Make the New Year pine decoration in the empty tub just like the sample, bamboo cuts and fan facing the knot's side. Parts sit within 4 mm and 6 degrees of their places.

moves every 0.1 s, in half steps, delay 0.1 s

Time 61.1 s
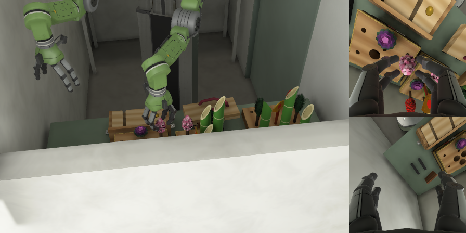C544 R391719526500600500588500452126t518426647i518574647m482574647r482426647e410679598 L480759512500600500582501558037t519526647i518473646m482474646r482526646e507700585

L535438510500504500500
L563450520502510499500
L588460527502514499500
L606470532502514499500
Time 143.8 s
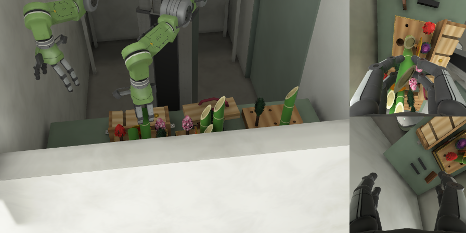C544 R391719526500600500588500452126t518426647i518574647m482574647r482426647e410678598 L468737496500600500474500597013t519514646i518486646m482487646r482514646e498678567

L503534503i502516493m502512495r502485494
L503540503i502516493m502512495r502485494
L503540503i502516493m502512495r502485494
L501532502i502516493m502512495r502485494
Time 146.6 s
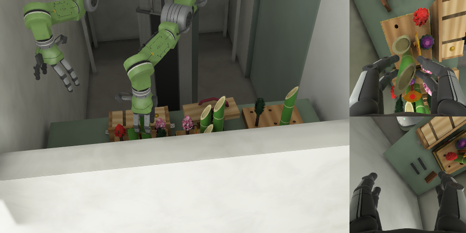C544 R391719526500600500588500452126t518426647i518574647m482574647r482426647e410678598 L469748496500600500515500599036t518526646i518474647m482474646r482526646e498684568

hold
hold
Lt500498500i500503500m500502500r500498500
Lt500496500i500505500m500504500r500495500
Lt500496500
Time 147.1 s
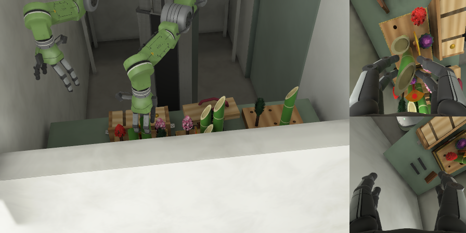C544 R391719526500600500588500452126t518426647i518574647m482574647r482426647e410678598 L469747496500600500519500598035t518526646i518474647m482474646r482526646e498684567

Lt500496500i500505500m500504500r500495500
Lt500496500i500505500m500504500r500495500
Lt500496500i500505500m500504500r500495500
Lt500496500i500505500m500504500r500495500
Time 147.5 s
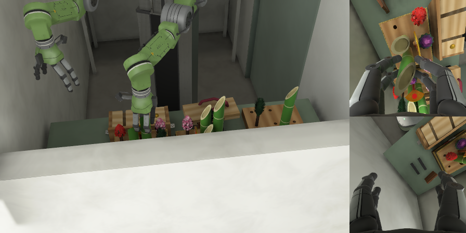C544 R391719526500600500588500452126t518426647i518574647m482574647r482426647e410678598 L469747496500600500519500598024t519520646i518480647m482479646r482520646e498684567

Lt500496500i500505500m500504500r500495500
Lt500496500i500502500m500504500r500495500
Lt500501500i500500499m500504500r500501500
Li500500499m500501500
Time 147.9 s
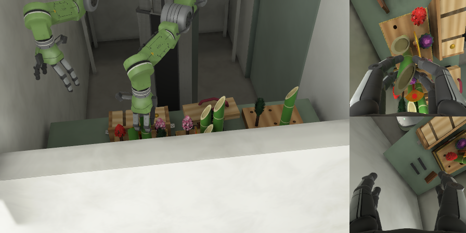C544 R391719526500600500588500452126t518426647i518574647m482574647r482426647e410678598 L469747496500600500519500598017t519516646i518484647m482483646r482516647e498684567

Lt500496498i500509497m500505498r500493497
Lt500490497i500514496m500509496r500485495
hold
Lm500509497r500488496
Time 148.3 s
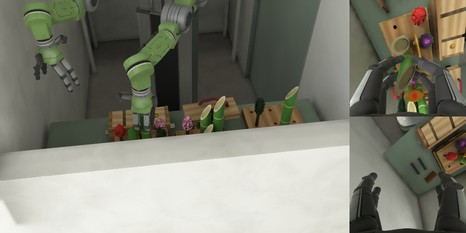C544 R391719526500600500588500452126t518426647i518574647m482574647r482426647e410678598 L469747496500600500519500598014t519516646i518485646m482485646r482515646e498684567

Lm500510497
Li500513495r500488495
Lm500510496
hold
Lm500510496
L501498502500496500500
L501498502500490500500
L501498502500480500500
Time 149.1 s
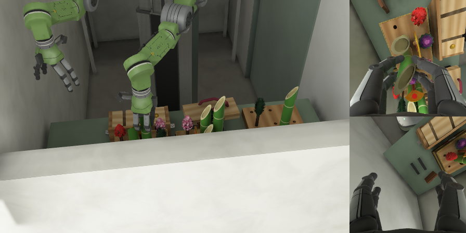C544 R391719526500600500588500452126t518426647i518574647m482574647r482426647e410678598 L469747496500600500518500598013t519514646i518485647m482486646r482514646e498684567

L501498502500472500500
L501500502500468500500
L501500504498466501500
L501498504500464500500
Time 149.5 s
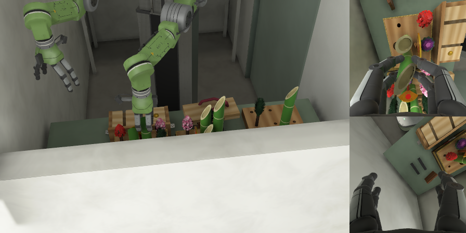C544 R391719526500600500588500452126t518426647i518574647m482574647r482426647e410678598 L468747496500600500500500600013t519514646i518485646m482486646r482514646e498683567

L501498504500466500500
L501498502500470500500
L501500502500476500500
L499502503500486500500
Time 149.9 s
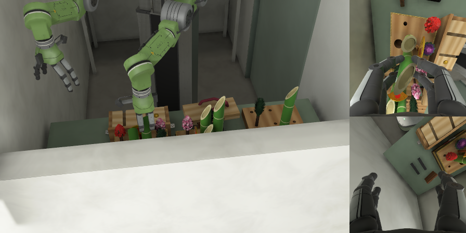C544 R391719526500600500588500452126t518426647i518574647m482574647r482426647e410678598 L469747496500600500476500597013t519514646i518485646m482486646r482514646e498682568

L501504502500494500500
L501506502500498500500t499492497i500514495m500511496r500487495
Lt499491496i500516494m500512495r500485494
Lt499490496i500517493m500514494r500484493
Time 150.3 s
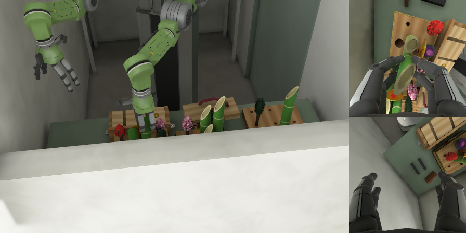C544 R391719527500600500588500452126t518426647i518574647m482574647r482426647e410678598 L468748496500600500470500595013t519514646i518486646m482486646r482514646e498682567

hold
L501500502500500500500
hold
L501500502
hold
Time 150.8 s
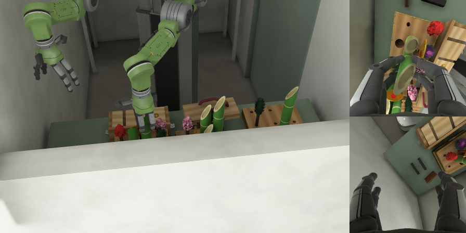C544 R391719526500600500588500452126t518426647i518574647m482574647r482426647e410678598 L468747495499600500469500595012t519514646i518486646m482486645r482514646e498682567

L501498502
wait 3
Li500516494m500513495r500485494
Lt500495499i500508498m500506498r500493498
Lt500501500i500500501m500500501r500500501
Li500499500m500499500r500501500
Lt500502499i500499499m500499499r500501499
Lt500502499i500498499m500498499r500502499
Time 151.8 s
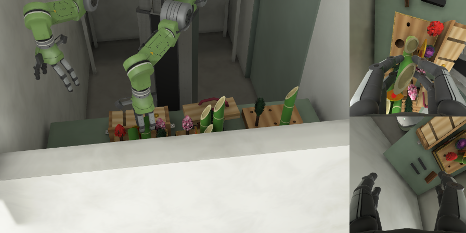C544 R391719526500600500588500452126t518426647i518574647m482574647r482426647e410678598 L468747495500600500469500595015t519516646i518484647m482485646r482515647e498682567

Lt500503500i500497500m500497500r500503500
Lt500510501i500490500m500489501r500510500
Li500490500r500511500
Lt500506501i500493500m500493501r500508501
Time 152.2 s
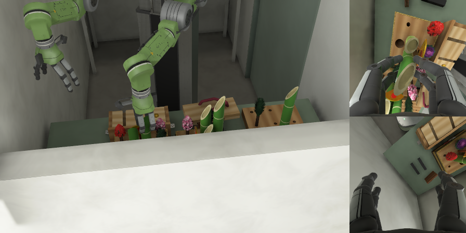C544 R391719526500600500588500452126t518426647i518574647m482574647r482426647e410678598 L468747495500600500469500595023t519520646i518481647m482481646r482519646e498682567

Lr500503500
hold
hold
hold
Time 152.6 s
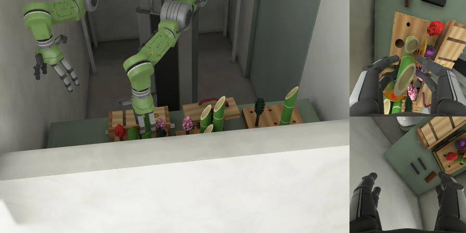C544 R391719526500600500588500452126t518426647i518574647m482574647r482426647e410678598 L468747495500600500469500595036t519526647i518474647m482474647r482526646e498682567

hold
hold
hold
hold
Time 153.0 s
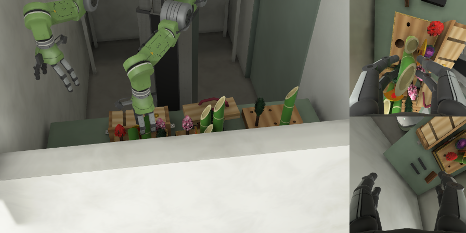C544 R391719526500600500588500452126t518426647i518574647m482574647r482426647e410678598 L468747495500600500469500595036t519526647i518474647m482474647r482526646e498682567

hold
L501498504500496500500
L504498505500492500500t499496500i500503500m500503500r500498500
Lt499494500i500505500m500505500r500496500
Lt500494500i500505500m500505500
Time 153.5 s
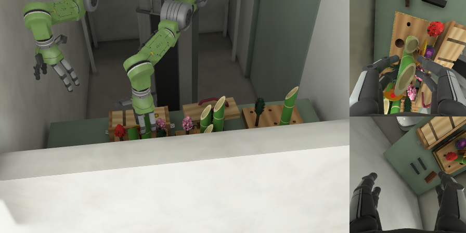C544 R391719526500600500588500452126t518426647i518574647m482574647r482426647e410678598 L468747496500600500467500594035t519525647i518474647m482474647r482526646e498682567

Lt500494500i500505500m500505500r500496501
Lt500494500i500505500m500505500r500496501
Lt500494500i500505500m500505500r500495500
Lt500494500i500505500m500505500r500494500
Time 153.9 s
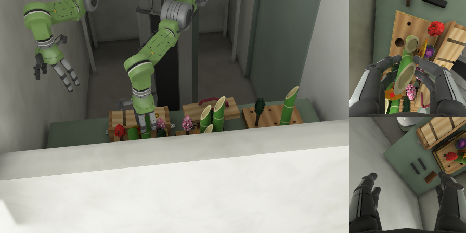C544 R391719526500600500588500452126t518426647i518574647m482574647r482426647e410678598 L469747496500600500466500594021t518517647i518480647m482480647r482521647e498682567

Lt500499500i500505500m500506500r500494500
Li500501500m500500499r500494500
Lt500497499i500502499m500502499r500498499
Lt500492497i500507497m500508497r500493497
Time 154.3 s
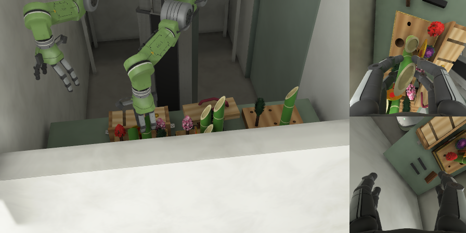C544 R391719526500600500588500452126t518426647i518574647m482574647r482426647e410678598 L469747496500600500466500594016t518515648i518484647m482483647r482516647e498682567

Lt500488496i500514495m500515495r500488495
Lt500486495i500518493m500519493r500483493
Lt500488495
hold
